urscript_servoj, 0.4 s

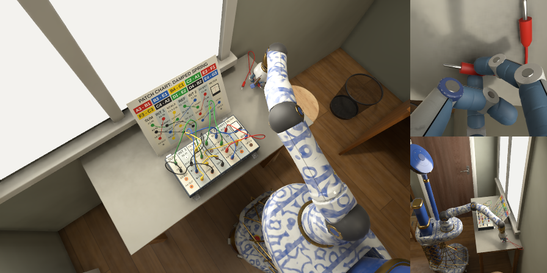R joints -3 68 -52 64 57 62 -35, 657 -231 26, 16 -4 -99, 96 -24 16, 16, tips 0 28 102, 9 -2 143, -11 2 144. Torso joints 459. Base. Camera 267 357 995, 30 -22 -93, -58 -82 1
servoj([-0.0448, 1.1870, -0.9112, 1.1140, 0.9947, 1.0799, -0.6077])
rq_move(226)
set_thumb([0.000, 0.028, 0.102])
set_index([0.009, -0.002, 0.143])
set_middle([-0.011, 0.002, 0.144])
set_torso([0.459])
set_base([0.000, 0.000, 0.0000])

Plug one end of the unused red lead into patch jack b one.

servoj([-0.1556, 1.0018, -0.9902, 1.3475, 0.9536, 1.1039, -0.6872])
rq_move(253)
set_index([-0.005, -0.005, 0.134])
set_middle([0.004, -0.004, 0.135])
set_base([0.000, 0.000, -0.0003])
